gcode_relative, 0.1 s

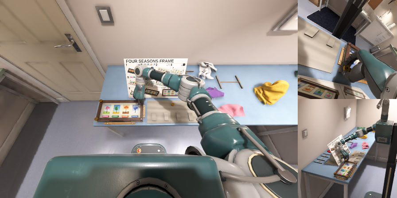R 460 49 833, 0 -1 -100, -98 19 -1, 16, tips 16 33 123, 24 62 124, 6 66 125, -9 41 62, -21 39 56. Base. Head 0 62. Camera 119 -1 1495, 47 0 -88, 0 -100 0

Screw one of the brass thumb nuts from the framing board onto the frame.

G91 G1 X-1.1 Y-0.3 Z0.5 A0.2 B0.2 C-11.1 S0.9
M100 (thumb) 0.1 1.1 -0.7
M100 (ring) -0.5 0.0 -1.4
